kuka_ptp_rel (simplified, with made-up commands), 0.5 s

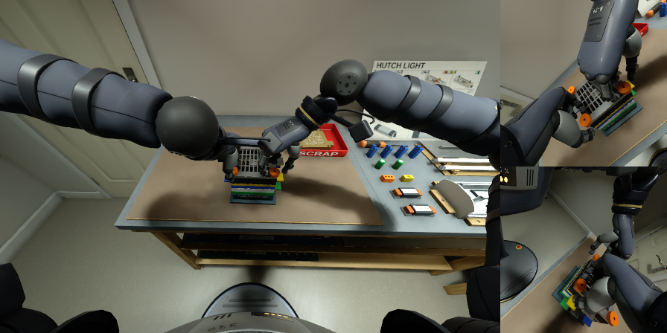R joints 98 45 -83 115 119 -67 -32, 399 -64 151, 0 0 -100, -18 98 0, 21, tips 15 21 124, 15 72 125, 7 44 74, -10 40 66, -21 39 59. L joints 125 31 -103 133 77 -75 96, 403 41 150, 0 0 -100, -98 17 0, 22, tips 16 -21 124, 15 -72 125, 7 -44 74, -10 -40 66, -21 -39 60. Torso joints 617. Base. Head 0 48. Camera 129 -1 467, 67 0 -74, 0 -100 0

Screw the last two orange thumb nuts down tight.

R: PTP_REL {A1 -5.26, A2 -17.24, A3 4.87, A4 -18.58, A5 10.21, A6 -32.65, A7 -47.61}
R: GRIP(15.3)
R: SET_thumb({thumb_x -0.1, thumb_y 5.2, thumb_z 0.0})
R: SET_index({index_x 0.0, index_y -4.2, index_z 0.0})
R: SET_middle({middle_x 0.0, middle_y 0.0, middle_z -1.1})
L: PTP_REL {A1 2.28, A2 -19.08, A3 -2.63, A4 -16.04, A5 22.67, A6 -22.01, A7 47.66}
L: GRIP(15.5)
L: SET_thumb({thumb_x -1.1, thumb_y -5.1, thumb_z 0.0})
L: SET_index({index_x 0.1, index_y 5.0, index_z 0.0})
L: SET_ring({ring_x 0.0, ring_y 0.0, ring_z -1.0})
SET_torso({t1 0.8})
